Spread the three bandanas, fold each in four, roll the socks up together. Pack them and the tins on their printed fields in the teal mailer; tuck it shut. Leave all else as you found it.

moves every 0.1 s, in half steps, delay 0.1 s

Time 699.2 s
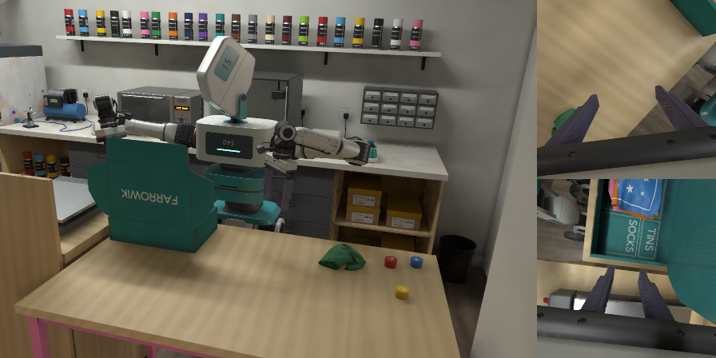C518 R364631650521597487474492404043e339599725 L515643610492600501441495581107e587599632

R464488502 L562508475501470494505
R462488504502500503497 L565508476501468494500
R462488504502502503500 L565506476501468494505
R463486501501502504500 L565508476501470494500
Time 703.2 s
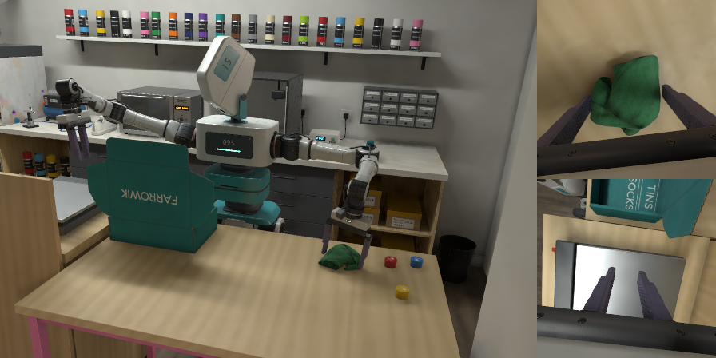C518 R330619649514599496474500404040e341586716 L572684586492600505416490553125e602609653

L494508502492500486500
L497504500495500494500
hold
hold
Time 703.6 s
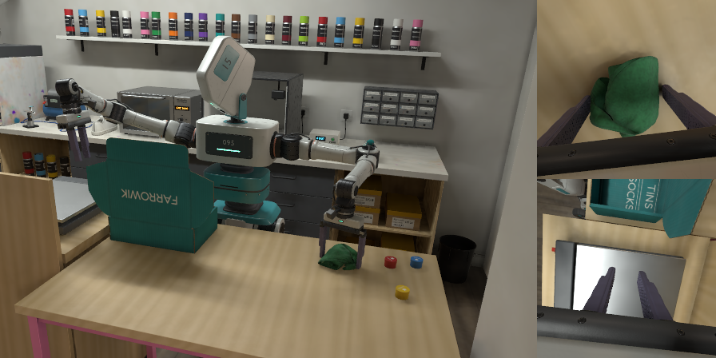C518 R330619649514599496474500404040e341586716 L572686587501600499415501553125e603609655

hold
L500500503501502502491
L500500503501502502479
hold
L498500501
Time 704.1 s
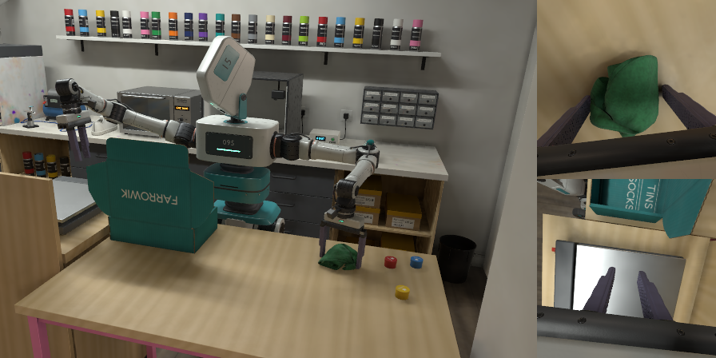C518 R330619649514599496474500404040e341586716 L572686587500600500416500554125e603609655

hold
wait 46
L500500500500500500490
L500500500500500500490
L500500500500500500490
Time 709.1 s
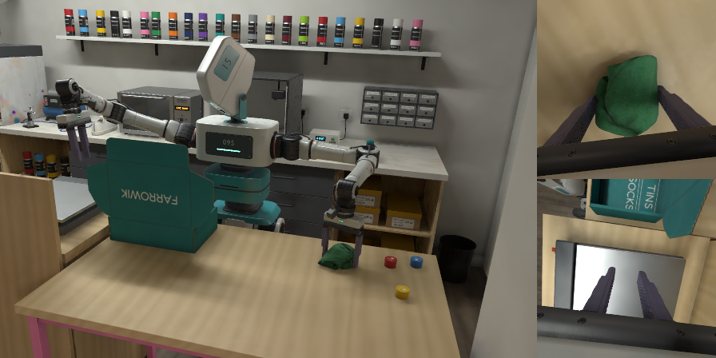C518 R330619649514599496474500404040e341586716 L571686587500600500416500554105e603609655

L498500501500500500490
L498500501500500500497
hold
L500500500500500500490
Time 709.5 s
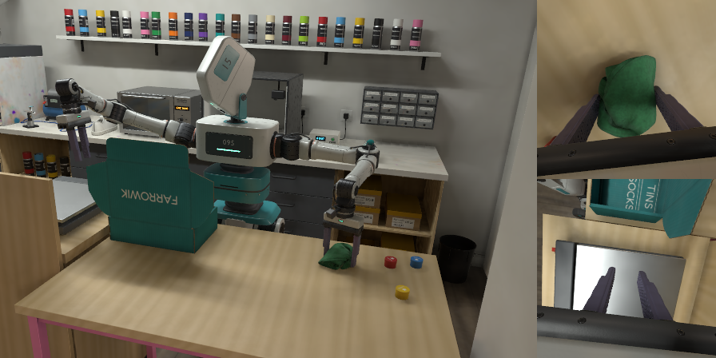C518 R330619649514599496474500404040e341586716 L571685587500600500416500554092e603609655

hold
L500500500500500500497
hold
L500500500500500500490
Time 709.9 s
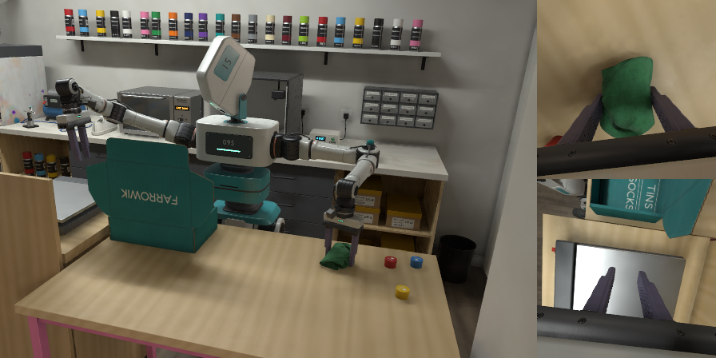C518 R330619649514599496474500404040e341586716 L571685587500600500416500554079e603609655

hold
hold
hold
L498500501500500500493
hold
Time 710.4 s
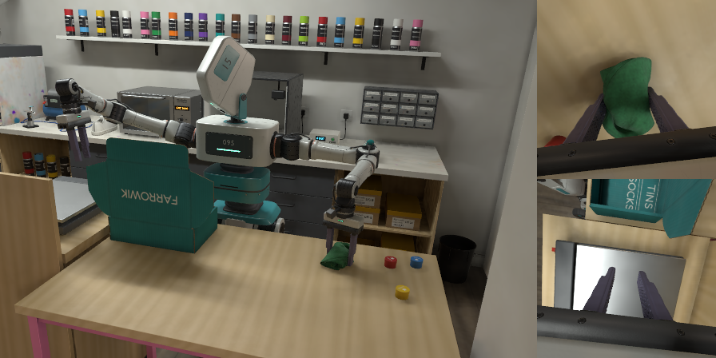C518 R330619649514599496474500404040e341586716 L571685587500600500416500554069e603609655

hold
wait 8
L500502500500500500492
hold
L500500500
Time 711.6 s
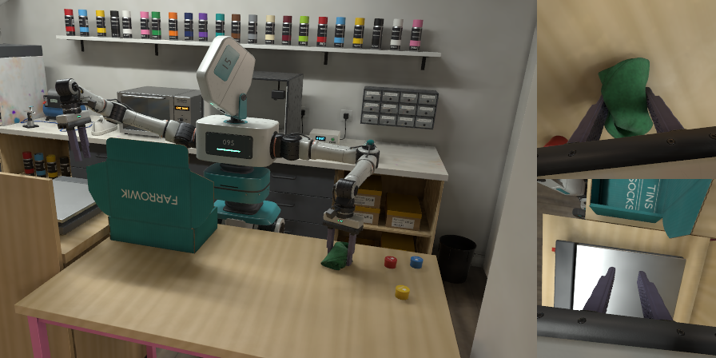C518 R330619649514599496474500404040e341586716 L571686587500600500416500554062e603609655

hold
hold
hold
L500500500500500500492
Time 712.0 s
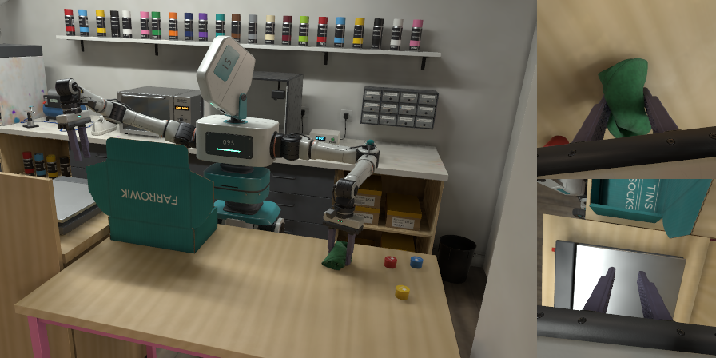C518 R330619649514599496474500404040e341586716 L571686587500600500416500554054e603609655

hold
hold
hold
L500500500500500500494
hold
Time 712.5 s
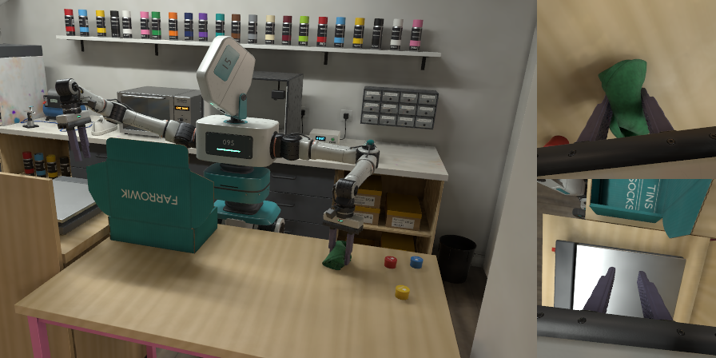C518 R330619649514599496474500404040e341586716 L571685587500600500416500554040e603609655

hold
hold
L500502500500500500494
hold
L500502500500500500497
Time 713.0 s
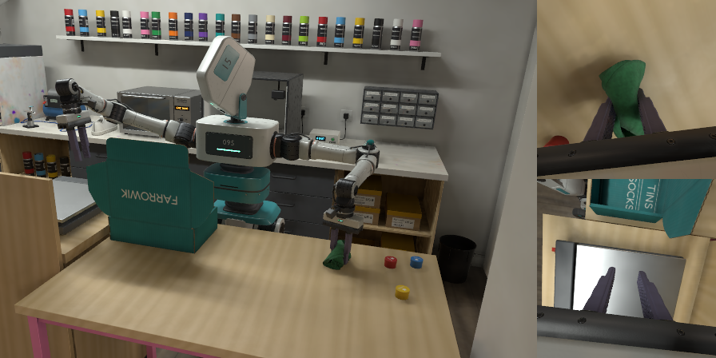C518 R330619649514599496474500404040e341586716 L571685587500600500416500554035e603609655

hold
L500500500500500500497
hold
hold
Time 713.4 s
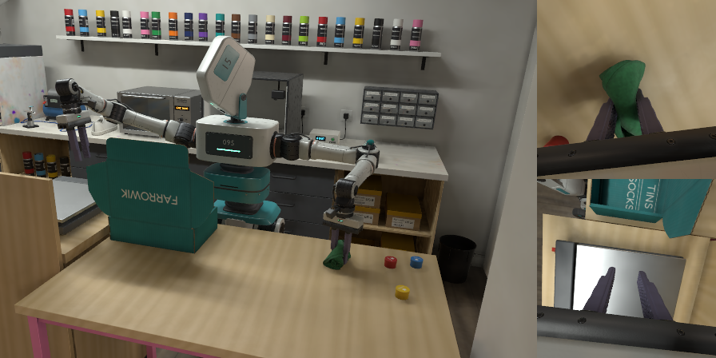C518 R330619649514599496474500404040e341586716 L571685587500600500416500554030e603609655

hold
hold
hold
hold
L500502500500500500496
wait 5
L502502499500500500496
